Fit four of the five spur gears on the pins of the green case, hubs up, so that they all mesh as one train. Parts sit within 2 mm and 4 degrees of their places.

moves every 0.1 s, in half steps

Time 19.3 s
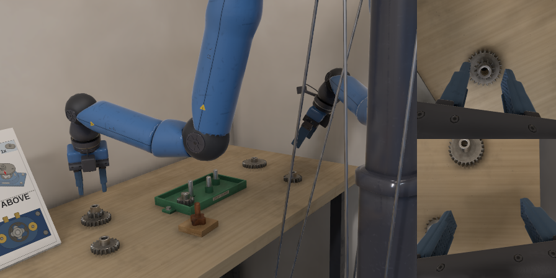C515 R570608617458586530551495586094e606568521 L421611531493596529597500525046e496566480

L501512502
L501524502
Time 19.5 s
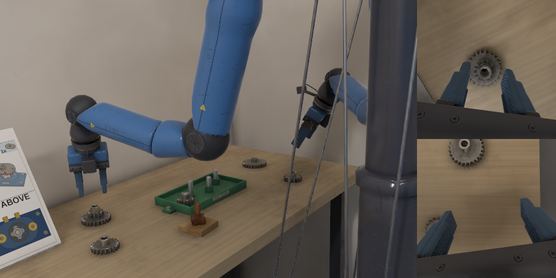C515 R570608617458586530551495586094e606568521 L421612532493596529597500525046e496566480

L501534502
L501538502
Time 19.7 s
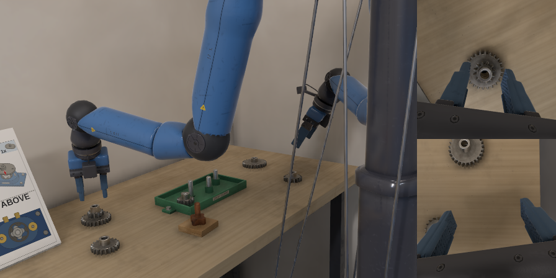C515 R570608617458586530551495586094e606568521 L421616532493596529597500525046e497566480

L500536500
L500528500
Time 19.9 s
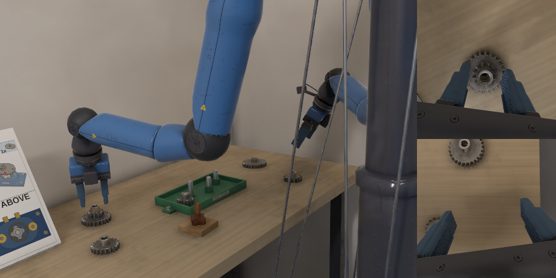C515 R570608617458586530551495586094e606568521 L421619532493596529597500525046e497566480

L500516500500500500460
L500508500500502500460
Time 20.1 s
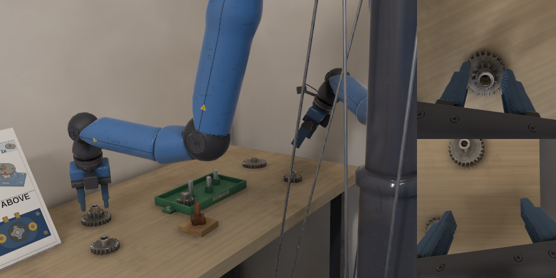C515 R570608617458586530551495586094e606568521 L421622532493596529597500525046e497566480

L500502500500502500460
L500500500
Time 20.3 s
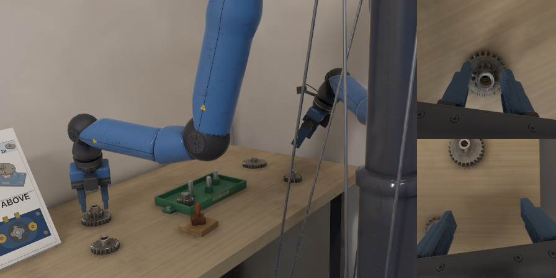C515 R570608617458586530551495586094e606568521 L421623532493596529597500524037e497566480

L500500500500500500463
hold
